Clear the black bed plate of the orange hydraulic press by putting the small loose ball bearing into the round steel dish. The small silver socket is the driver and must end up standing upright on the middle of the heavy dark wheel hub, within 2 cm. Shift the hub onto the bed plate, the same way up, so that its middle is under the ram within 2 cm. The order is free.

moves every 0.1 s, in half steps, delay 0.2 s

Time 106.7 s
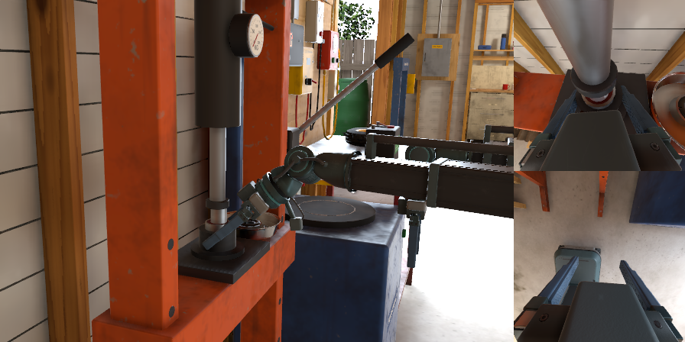C512 R590616537500600500536500593080e614553526 L477595507426566514518500598074e545553484

hold
L506498497
L516498496
L535498492
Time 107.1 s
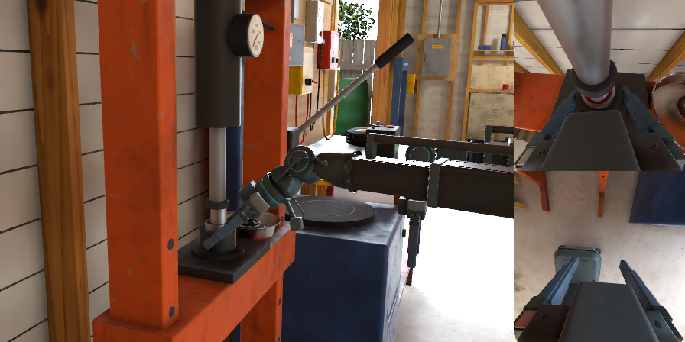C512 R591616537500600500536500593080e614553526 L477595507426566514518500598080e545553484

L555496488
L574490485501500503500
L588484484502500508500
L588480484501500510500
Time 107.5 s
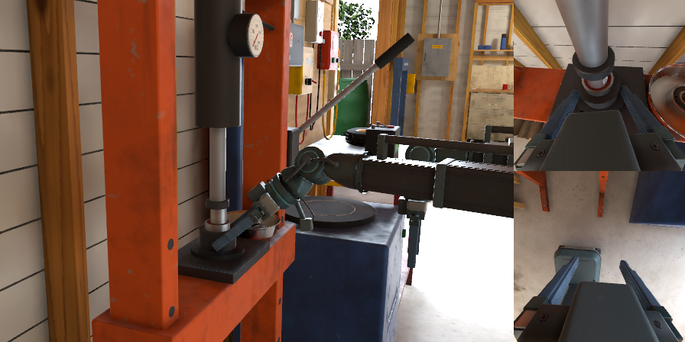C512 R591616537500600500536500593080e614553526 L486595505426566514518500598080e556553482

L581480485501500510500
L564482489502500508500
L544486491501500505500
L524492495501500503500
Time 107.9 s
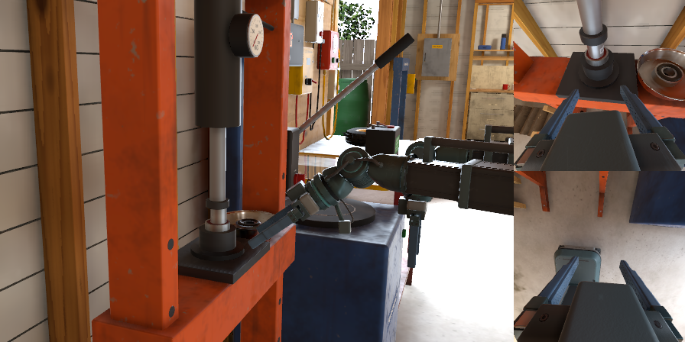C512 R591616537500600500536500593080e614553526 L503591502422561514518500598080e574553477

L510496499
L503496499
hold
hold
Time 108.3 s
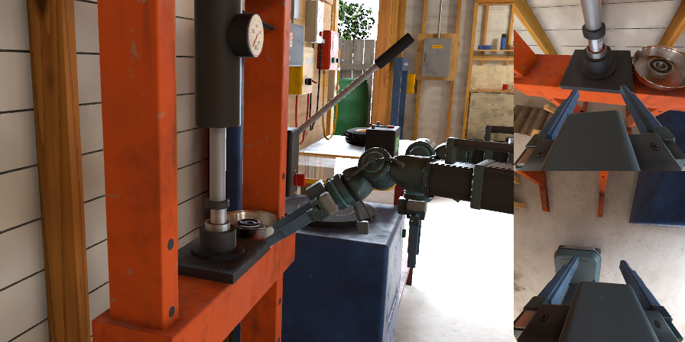C512 R591616537500600500536500593080e614553526 L508590501421559515518500598080e577553476

hold
hold
hold
hold
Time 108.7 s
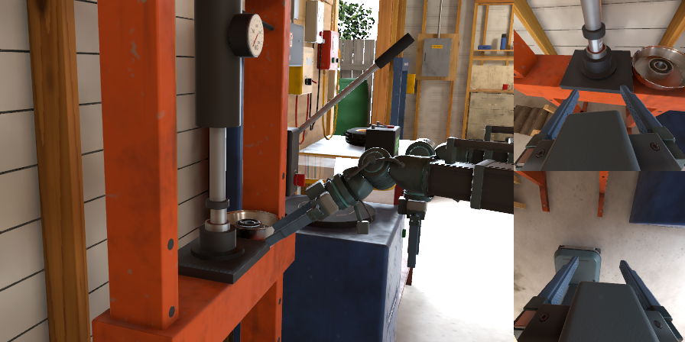C512 R591616537500600500536500593080e614553526 L508590501420559515518500598080e577553476

hold
hold
hold
